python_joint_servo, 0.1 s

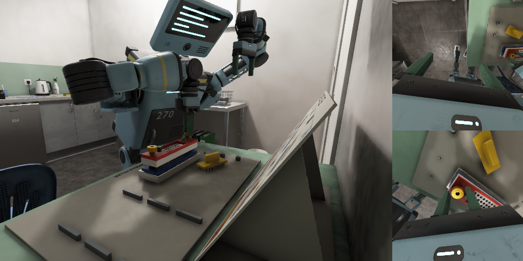R joints 124 40 -80 130 -79 98 -152, 368 -141 112, 0 0 -100, 89 -46 0, 36. L joints 160 41 -87 109 -50 106 -106, 370 177 322, 0 0 -100, 0 -100 0, 110. Torso joints 379. Base. Camera 898 -627 282, -69 68 -23, 70 71 2
right.servo_j([2.165, 0.701, -1.397, 2.263, -1.373, 1.705, -2.652])
right.gripper.move(0.036)
left.servo_j([2.801, 0.721, -1.526, 1.900, -0.865, 1.858, -1.843])
left.gripper.move(0.110)
torso.move(0.379)
base.move(0.000, 0.000, 0.000)

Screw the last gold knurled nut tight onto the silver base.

right.servo_j([2.164, 0.702, -1.396, 2.263, -1.373, 1.706, -2.670])
